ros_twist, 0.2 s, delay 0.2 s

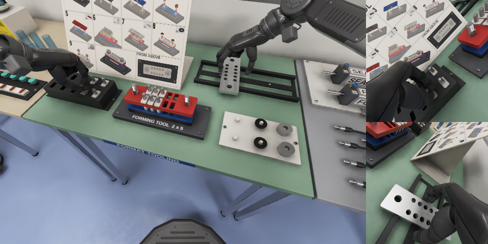R 627 -173 42, 0 0 -100, 28 96 0, 72, tips 15 3 124, 24 90 125, 6 90 125, -10 40 66, -22 39 60. L 522 289 64, 6 -4 -100, -85 53 -7, 1, tips 15 -39 124, 24 -53 125, 6 -56 125, -10 -40 63, -21 -39 57. Camera 160 1 397, 58 0 -81, 0 -100 0

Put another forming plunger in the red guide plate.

right_twist: {linear: {x: 0.000, y: 0.000, z: 0.000}, angular: {x: 0.00, y: 0.00, z: 0.00}}
right_gripper: {position: 0.072}
right_thumb: {thumb_x: 0.000, thumb_y: 0.000, thumb_z: 0.000}
right_index: {index_x: 0.000, index_y: 0.000, index_z: 0.000}
right_middle: {middle_x: 0.000, middle_y: 0.000, middle_z: 0.000}
right_ring: {ring_x: 0.000, ring_y: 0.000, ring_z: 0.000}
right_little: {little_x: 0.000, little_y: 0.000, little_z: 0.000}
left_twist: {linear: {x: 0.000, y: -0.003, z: 0.118}, angular: {x: 0.00, y: 0.00, z: 0.00}}
left_gripper: {position: 0.000}
left_thumb: {thumb_x: 0.000, thumb_y: 0.000, thumb_z: 0.000}
left_index: {index_x: 0.000, index_y: 0.000, index_z: 0.000}
left_middle: {middle_x: 0.000, middle_y: 0.000, middle_z: 0.000}
left_ring: {ring_x: 0.000, ring_y: 0.000, ring_z: 0.000}
left_little: {little_x: -0.004, little_y: -0.008, little_z: -0.005}
